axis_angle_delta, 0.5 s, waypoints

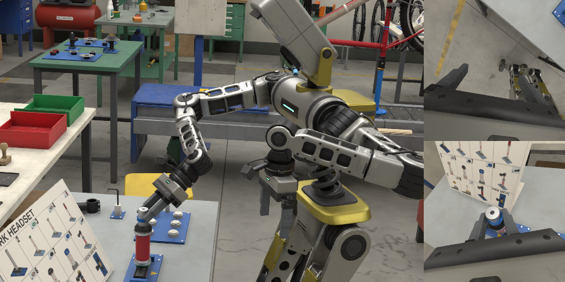R 528 27 908, 76 13 -64, 16 -99 0, 34. L 300 380 1032, 0 0 -100, 0 -100 0, 110. Base. Camera 856 1611 1662, -29 -90 -31, -96 29 5

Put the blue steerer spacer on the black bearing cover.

right position: 0.0 0.0 -1.3; rotation: 0.28 0.00 -0.96 0.2; gripper: 0.1
left position: 0.0 0.0 0.0
base: 0.0 0.0 0.0
